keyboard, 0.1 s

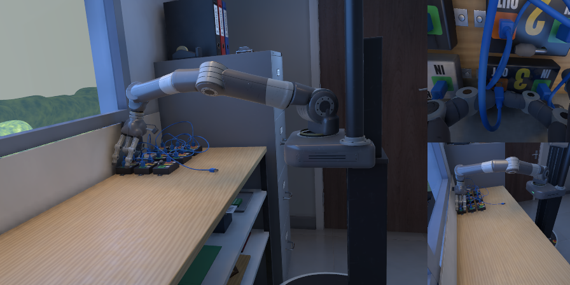R -382 331 1494, -22 97 -1, -27 -7 -96, 6, tips 0 -15 157, 30 97 176, 0 14 159, -30 94 176. Base. Camera 378, -2 19 98, 100 9 0

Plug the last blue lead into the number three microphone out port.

> f1 j1 x6
